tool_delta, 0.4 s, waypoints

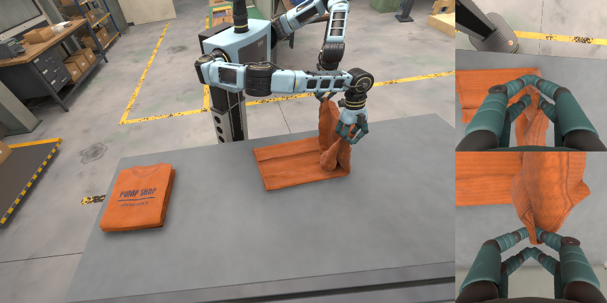R 381 590 583, 10 98 -17, 99 -7 15, 0, tips 19 -9 128, 19 7 128, -19 5 128, -19 -5 127. L 357 573 849, 6 98 18, 99 -8 12, 0, tips 19 3 131, 19 -6 133, -19 -5 131, -19 11 132. Base. Camera 1635, -10 71 70, 99 13 0

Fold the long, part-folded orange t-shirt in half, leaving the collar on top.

R495500468491500505500t500517491i500473483m500475483r500525484 L505496466491501499500t500475484i500538472m500534475r500463475 B500500500
